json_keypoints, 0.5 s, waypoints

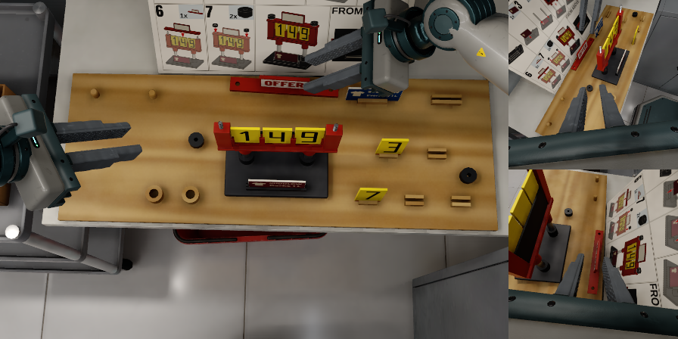R 701 -77 113, 2 65 -76, 100 -4 -1, 36. L 549 183 233, 32 -56 -77, -87 -50 0, 24. Base. Camera 314 -18 1040, 24 3 -97, 3 -100 -3
{"right": {"points": [698.9, -154.2, 204.3, 673.3, -75.7, 112.9, 729.0, -77.8, 112.5]}, "left": {"points": [510.0, 249.9, 325.0, 529.4, 171.9, 233.2, 567.7, 194.0, 233.1]}, "base": [0.0, 0.0, 0.000]}

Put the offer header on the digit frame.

{"right": {"points": [711.1, -106.6, 173.1, 687.3, -28.3, 81.0, 742.9, -31.1, 81.1]}, "left": {"points": [509.8, 250.9, 324.8, 529.3, 172.9, 233.1, 567.6, 195.0, 233.0]}, "base": [-0.1, 0.0, 0.000]}
